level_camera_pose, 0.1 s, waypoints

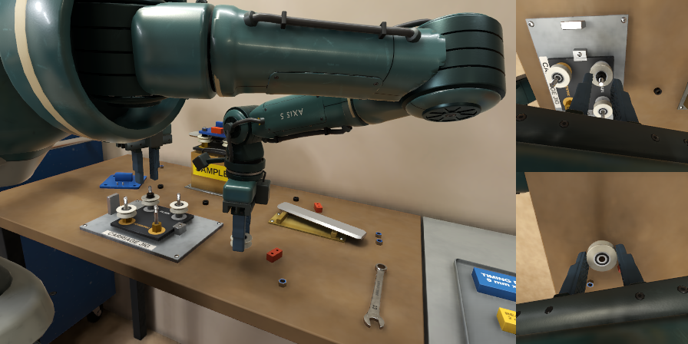R -13 310 541, 0 100 0, 16 0 99, 39. L -238 265 716, 0 100 0, 64 0 77, 27. Base. Camera 365, 2 32 95, 100 -6 0
R497577385500600500516500599039 L441566429500600500564500577027 B500500500

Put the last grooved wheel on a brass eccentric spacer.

R493573388500600500517500599000 L438564432501600499563500578026 B499500500
